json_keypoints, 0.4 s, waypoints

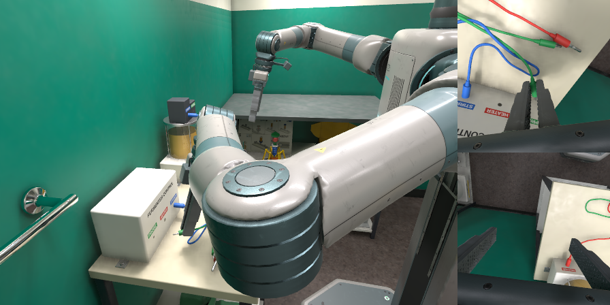R 514 -282 183, 17 1 -99, -5 100 0, 128. L 581 276 63, 27 16 -95, -56 83 -2, 11. Camera 350 751 490, 23 -88 -41, -97 -24 -3
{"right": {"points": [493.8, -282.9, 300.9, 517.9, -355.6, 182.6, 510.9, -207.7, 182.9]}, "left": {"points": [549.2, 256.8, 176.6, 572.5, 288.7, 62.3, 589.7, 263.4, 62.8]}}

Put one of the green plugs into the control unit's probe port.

{"right": {"points": [493.8, -282.7, 300.9, 517.8, -355.5, 182.6, 510.8, -207.7, 182.7]}, "left": {"points": [543.5, 291.9, 180.5, 576.9, 311.1, 66.4, 582.2, 291.8, 66.5]}}
